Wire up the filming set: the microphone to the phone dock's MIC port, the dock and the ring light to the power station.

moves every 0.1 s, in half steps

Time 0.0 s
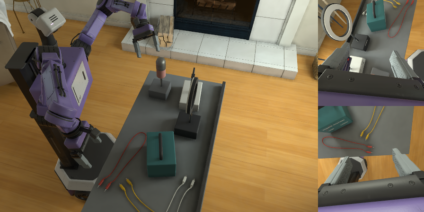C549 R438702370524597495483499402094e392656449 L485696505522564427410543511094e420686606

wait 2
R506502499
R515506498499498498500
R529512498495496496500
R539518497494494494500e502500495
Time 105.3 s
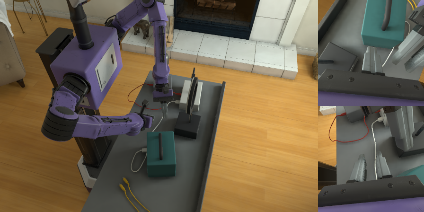C549 R484747447527565571595495469025e423655369 L503746444509577437400508495000e491642536

R438488397494454501500e427472497 L483516452498486501500
R441496393494454501500 L493508474
R448506389494454501500
R455516390494454501500
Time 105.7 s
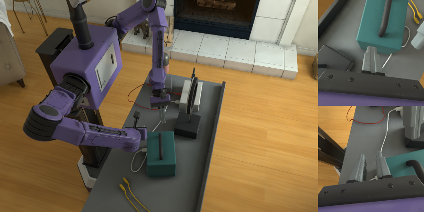C549 R473747428506567574600494497025e411653368 L501748439512577437401507490000e493645531

R463528388495454503500
R469538387495456503500e524526489
R476548386495456503500e536534487
R481556387493456504500e549538489
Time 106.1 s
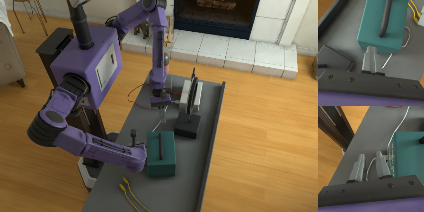C549 R467753408485568572597495525025e414657366 L501748439512577437401507490000e493645532

R484560388493454504500e562542493
R486566389493454504500e569546496
R492566390495456503500e571550500
R495568395494458501500e571552504
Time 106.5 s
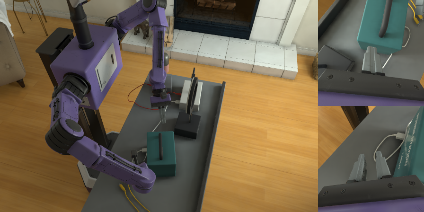C549 R464765388464569563586497551025e425665365 L501748439512577437401507490000e493645532

R497560408494464501500e561548507
R498552426494470501500e550542509
R500534450494480501500
hold
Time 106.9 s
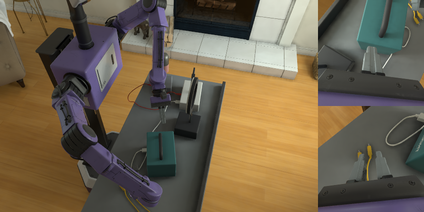C549 R463773376454570554576500565025e434673366 L501748439512577437401507490000e493645532

R502506492497496499500
hold
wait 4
R498498501
hold
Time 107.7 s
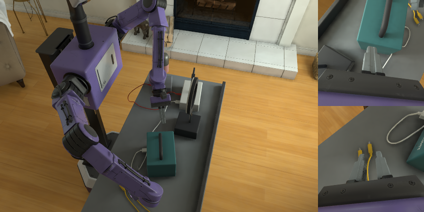C549 R463774375453571553575500566025e435674366 L501748439512577437401507490000e493645532

R498498501
hold
hold
R488514511500500500497
R478528522500502500500
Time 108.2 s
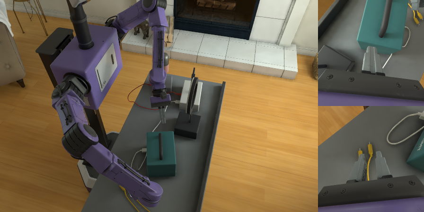C549 R463773375453571553575500566024e435674366 L501748439512577437401507490000e493645532

R470538528
R473536529
R477530524
R483524519
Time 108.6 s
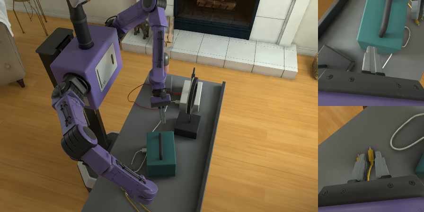C549 R458780381454571554576500565022e434675365 L501748439512577437401507490000e493645532

R491514509
hold
hold
R500498500500500500478
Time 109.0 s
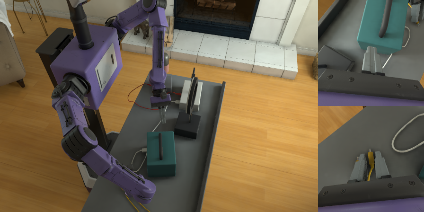C549 R457782382454571554576500565022e434676365 L501748439512577437401507490000e493645532

hold
hold
hold
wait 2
R501480502500502500500 L493480492497496499500
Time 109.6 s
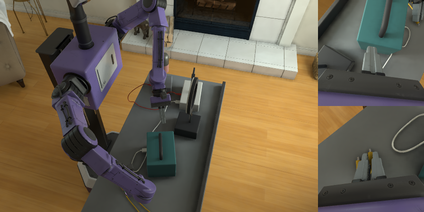C549 R457782382454571554576500565011e434676365 L501748439512577437401507490000e493645532

R501460502499506498500e471476493 L489458483496490497500
R504454503501518497500 L484436475494486497500
R502464503500528496500 L482430476496486497500
R505480504502536495500 L485434481498490501500
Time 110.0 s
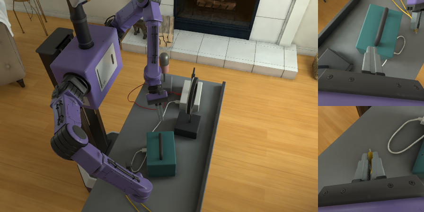C549 R457775383462572558583499556011e427672364 L499737435518575436402508482000e487639531

R509488504502540495500 L492444486499494503500
R511492503502542495500 L498466492
R513490502500542496500 L499484498
R515488503499542494500
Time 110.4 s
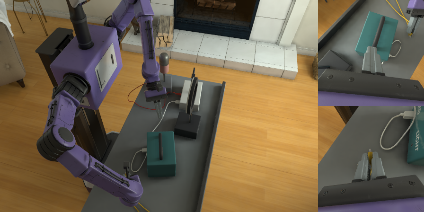C549 R459773383481572566595495532011e418670362 L498731433518575436402507480000e477632528

R514488501499538494500e446496493
R512490500500532496500
R507492501501524497500 L500500500
hold
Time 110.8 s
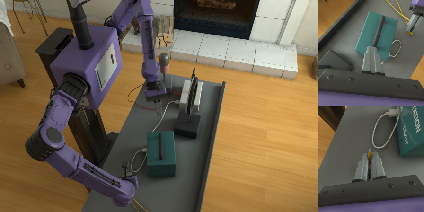C549 R461771383497573568599492513011e410669361 L498731434518575436402507480000e476632528

hold
R501498502
R501498502500500500500
hold
R500500500 B500500499
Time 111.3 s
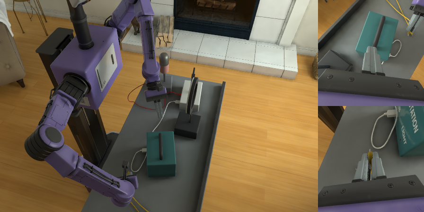C549 R462771383497573568599492512011e409669361 L498731434518575436402507480000e476632528

B502500490
B504500473
R499500498 L499500498 B506500453
R498502497500502500500 B508500440
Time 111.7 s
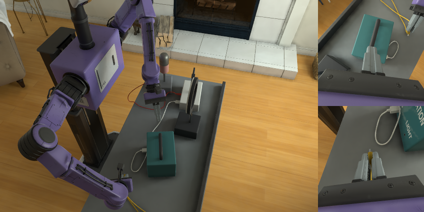C549 R455771379502573568600493506011e401669360 L495731427514575435401507487000e480632523

L497500495500502500500 B509499435
R497500499 B509499437
B507500447
B505500464
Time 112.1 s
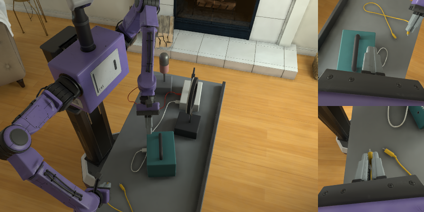C549 R437771370514573567599492487011e381669362 L485731410501575434400507506000e487632508

B502500483
R502498503 L500498504
R504500503500498500500 L502500503500498500500
hold
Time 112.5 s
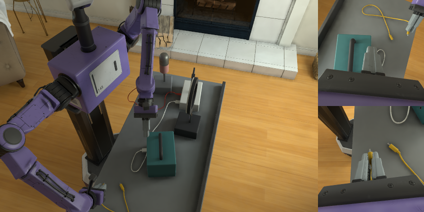C549 R434771370516573566598492484011e377669363 L483731408499575434401507508000e488632505

hold
hold
hold
hold
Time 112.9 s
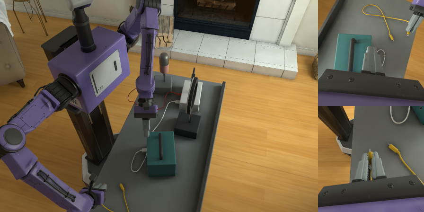C549 R434771370516573567599492485011e378669362 L483731408500575434401507508000e488632505

R515502510500510500500 L500526496502500503500
R530506518500520500500 L500554488503498505500
R547508527501532502500 L505582484505498509500
R556510531501538502500 L508588482503498510500
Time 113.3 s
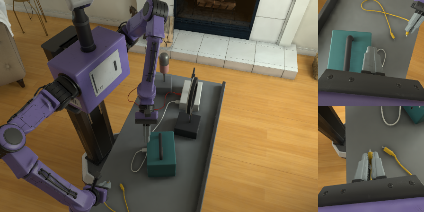C549 R440773373524573564596493472011e378669362 L483741406498576435400503507000e495639501

R561510535500542500500 L509582488502498508500
R560510538500544500500 L506564494
R558506539500544500500 L503542501
R555504538502546499500 L501526502
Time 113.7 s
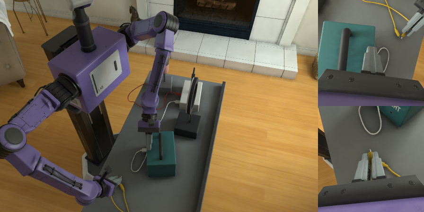C549 R451774380540573556585494447011e378669362 L484753405496577436400500506000e505651497

R553502537502546499500 L500516500
R550502536502546499500 L500512500
R547502536500544500500 L500514500
R543502533501544502500
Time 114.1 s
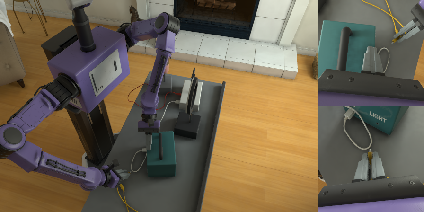C549 R460775387554572542566494426011e378669362 L484753405496576435400500506000e507654498

R540500531503544501500
R534502529503544501500
R531502526504544500500
R529504523504544500500
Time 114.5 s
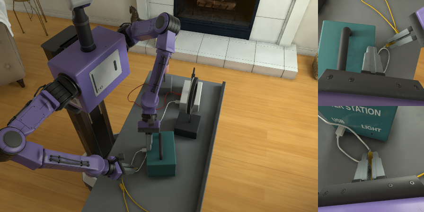C549 R466775392564572528543496410011e377672362 L484753405496576435400500506000e508654498

R528506521504544500500
R525510520504544500500e491554491
R521510518503542498500
R519508514503538498500
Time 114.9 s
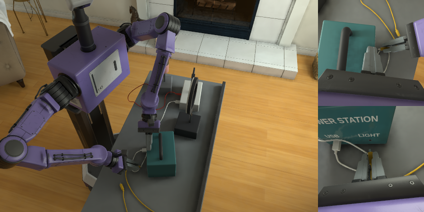C549 R470776396569571513521498402011e375682360 L484753405496576435400500506000e508654498

R516506507503532498500
R513504507503524498500
R506504503502514499500
R504502503
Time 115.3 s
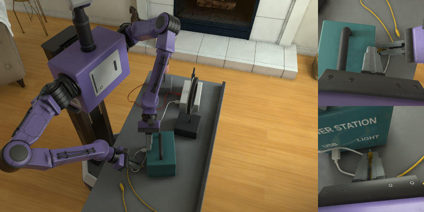C549 R472777397571571502504500400011e377687359 L484753405496576435400500506000e508654498

hold
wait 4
R503502496
hold
hold
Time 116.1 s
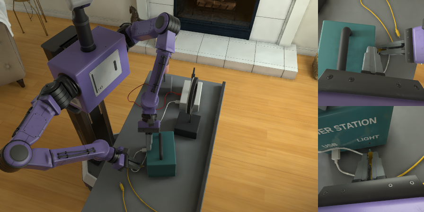C549 R472777397571571503504500400011e378687359 L484753405496576435400500506000e508654498

R502502499
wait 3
R512502498 L500516500
R521502497 L500518500
R526502497 L500520500
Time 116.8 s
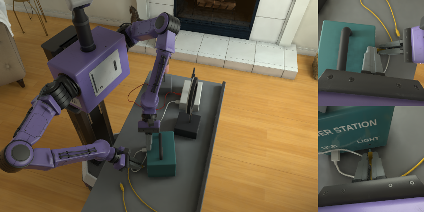C549 R474777397571571503504500400011e380687359 L484753405496576435400501506000e508654498

R524502498 L500522500
R522502499
R521502500
R521502500
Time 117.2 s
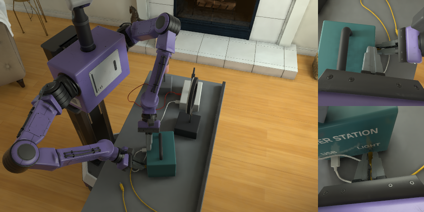C549 R477777397571571502503500400011e385686358 L484753405497575434400501506000e508654498

R524502498501498497500
R529502498
R531500499502498495500
R531498499 L500524500
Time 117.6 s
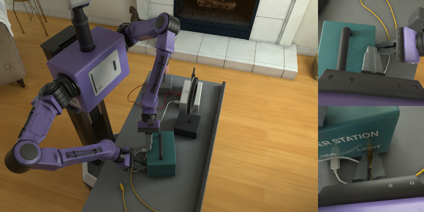C549 R478778397570571503504500400011e387686358 L484753405497576435400501506000e508654498

hold
hold
R515498498 L500518500
R508498498 L500514500
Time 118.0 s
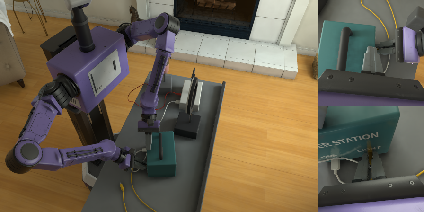C549 R479778398570571503503500400011e388686358 L484753405497576435400501506000e508654498

R503498498500498496500 L500512500
R496498497499500498500
hold
R497498499500500500500
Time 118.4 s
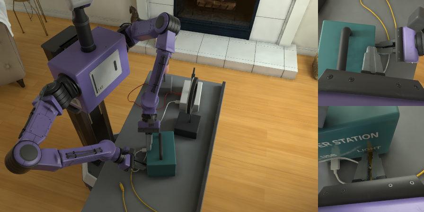C549 R479777397571570503504500400011e386686358 L484753405496576435400500506000e508654498

hold
R496500497 L502512499
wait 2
R499500498
hold
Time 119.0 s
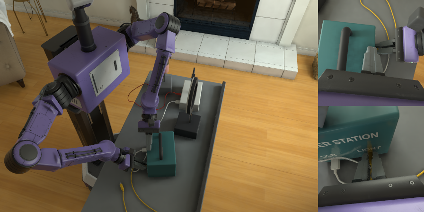C549 R479777397571570503505500400011e385687358 L484753405496576435400500506000e507653498

R499500498
hold
R502500499
hold
hold
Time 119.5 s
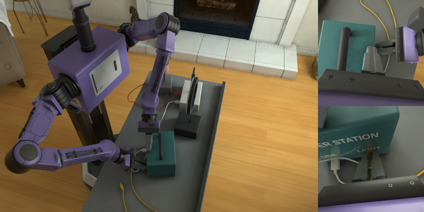C549 R479777397571570503504500400011e386686358 L484753405496576435400500506000e507653498

hold
R501502497500500500514
hold
R499502498
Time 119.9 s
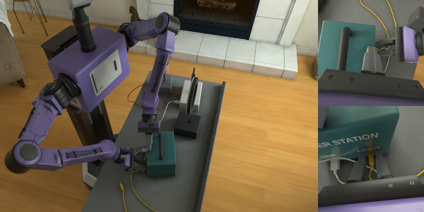C549 R479777397571570503504500400025e386686358 L484753405496576435400500506000e507653498

R492490498500498500500 L501494497500502500500
R477472496500494500500 L506466494497504499500
R472460499500484500500 L519434485492510498500
R474464503500472500500 L532410475486516496500
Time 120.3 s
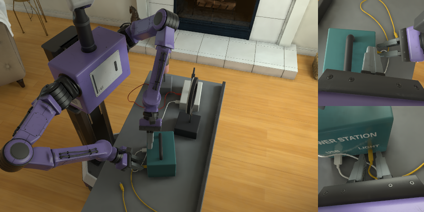C549 R475773397571570507510500401025e379684359 L486746403494574433401501510000e505649499

R482476505498462501500 L551406465484524495500
R492492502498456501503 L572412456482530496500
R497502499500456500500 L589422455485534497500
R497506499500454500500 L600432461489534497500
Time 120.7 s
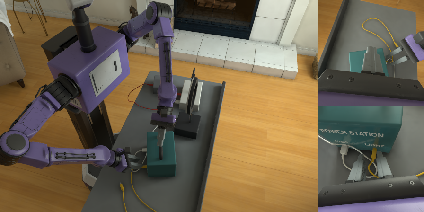C549 R473771397566570525536499407028e379675360 L500730395483567428404505528000e498641501

R495504498500454500500 L606446476495534498500
R490504499500454500500 L611460494499534498500
R488504495500454500500 L615482514500532500500
R487504493500454500500 L618502531500530500500
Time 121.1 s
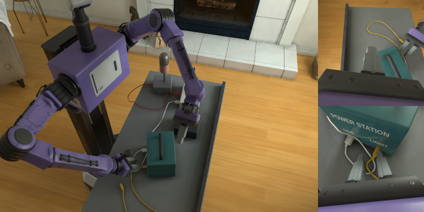C549 R471772397556570543562499421028e386669361 L520723394469567432412507547000e501646498

R486504487499454498500 L610524551499526503500
R484504484499456498500 L600536566499526503500
R482504480500456500500 L583546580498524505500
R480504477498454501500 L570552589498522505500
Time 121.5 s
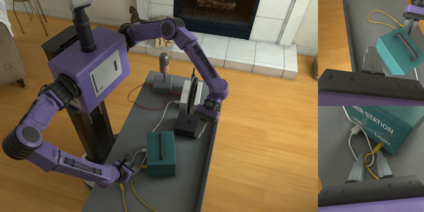C549 R468772394543570557581498442028e392668361 L538730406457565438420505560000e513659501

R482504471500454500500 L554558598498520505500
R483504469500454500500 L542562605500518504500
R481504465501456502500 L526562609500518504500
R481502462499454503500e536516499 L514562611500518504500
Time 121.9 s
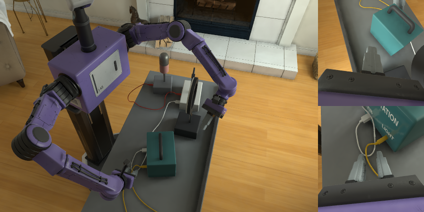C549 R465773388524570567594498467028e399669361 L545741426448563443428503569000e521667509

R480502461499454503500e537516500 L506562613500518504500
R481502458500454500500 L499564615500516504500
R481502458500456500500 L496562612500514504500
R482502455500456500500 L494558609500514504500
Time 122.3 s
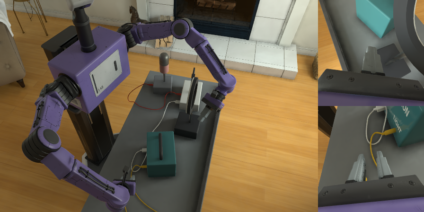C549 R462773380504571571600499495028e405672361 L545752446441562448435502576000e525670519

R480502456499454503500 L493550595500512504500
R482502455499454503500 L492542577502510503500
R482502455498456501500 L494528551501508502500
R483500457500458500500 L497514524
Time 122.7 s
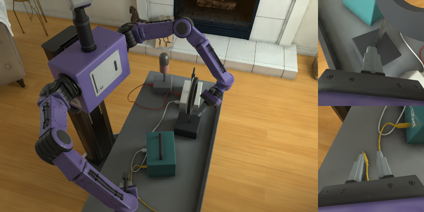C549 R458773371484571569597500524028e414676363 L544759459437561452439500580000e527673525

R483500461500462500500
R487500468501468502500
R493502479498480501500
R497502490498490501500
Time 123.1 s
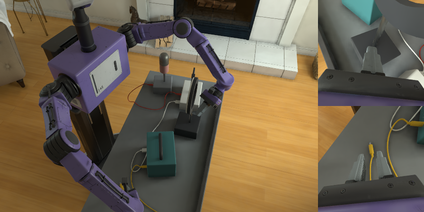C549 R456774366471571565591500541028e419679364 L544760460437561452440500580000e527674526

hold
hold
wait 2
R498498501
hold
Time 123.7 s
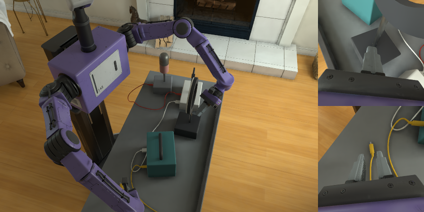C549 R456774366471571564591500541028e419678364 L544760459437561452440500580000e527674526

hold
R498500501
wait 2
R499502503
R497514515
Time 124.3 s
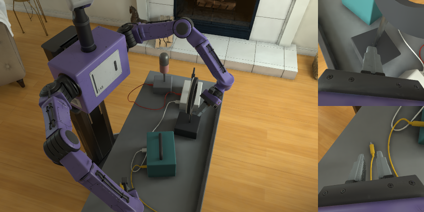C549 R456774366471571564591500541028e419678364 L544760460437561452440500580000e527674526

R492526527500498500500
R488536536
R485536536
R487532530
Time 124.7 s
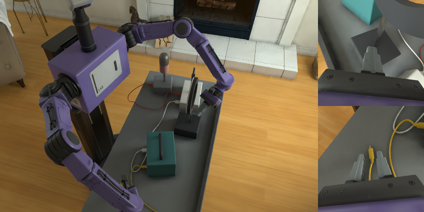C549 R454779372470571564591501542028e420679364 L544760460437561452440500580000e527674526

R491522521
R495512512
hold
hold
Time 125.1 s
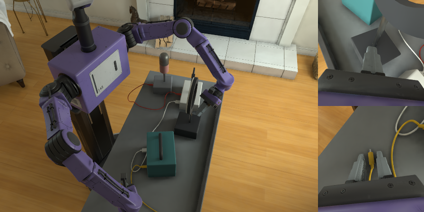C549 R453782375470571564591500542028e420680364 L544760459437561452440500580000e527674526

R500500500500500500472
hold
hold
hold
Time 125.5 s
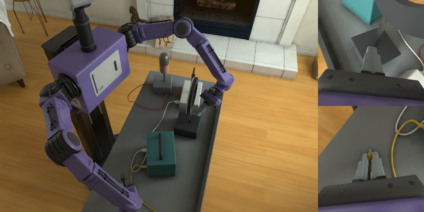C549 R453782375470571564591500542010e420680364 L544760460437561452440500580000e527674526

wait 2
R500480509500504500500e482484496 L503514501
R502464524500510500500 L507528501
R505458550498522501500 L505538502
R506466572497530504500 L503534501500498500500
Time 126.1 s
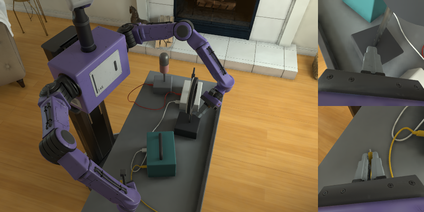C549 R453778379474571565593501536010e416675363 L545764460437561452440500580000e528677524

R508480589498538505500 L501528502
R510488597498542505500 L500522500
R510496597500544504500 L500516500
R512498596499544503500e472478499 L500516500
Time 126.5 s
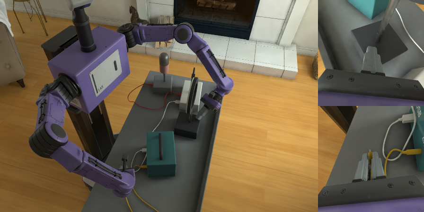C549 R455775396488572569599504512010e411668364 L545767459437561451439501579000e528680524

R513502593499546503500e474486498
R516502594497546504500e479488500 L499516503
R516500592497544504500
R520496590498544501500
